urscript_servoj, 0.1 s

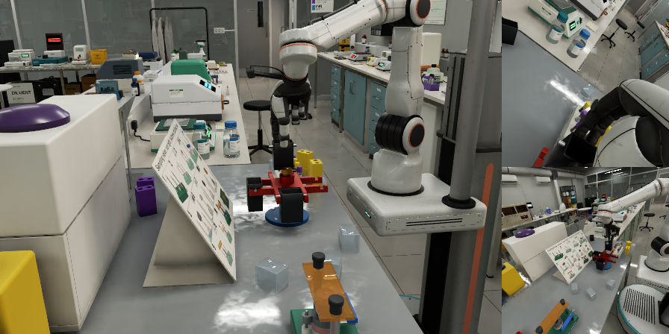R joints -29 -5 113 -68 115 88, 433 69 1047, 0 1 -100, -5 -100 -1, 35, tips 21 37 177, 33 93 178, 9 94 178, -14 61 80, -31 59 72. Torso joints 449. Base. Camera 652 1279 1374, -10 -94 -31, -99 11 -2
servoj([-0.5097, -0.0877, 1.9643, -1.1922, 2.0007, 1.5393])
rq_move(190)
set_thumb([0.021, 0.037, 0.177])
set_index([0.033, 0.093, 0.178])
set_middle([0.009, 0.094, 0.178])
set_ring([-0.014, 0.061, 0.080])
set_little([-0.031, 0.059, 0.072])
set_torso([0.449])
set_base([0.000, 0.000, 0.0000])

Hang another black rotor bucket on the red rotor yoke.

servoj([-0.5098, -0.0875, 1.9629, -1.1926, 2.0019, 1.5367])
rq_move(218)
set_thumb([0.024, 0.056, 0.173])
set_index([0.031, 0.080, 0.175])
set_middle([0.009, 0.086, 0.175])
set_ring([-0.014, 0.061, 0.079])
set_little([-0.030, 0.059, 0.073])
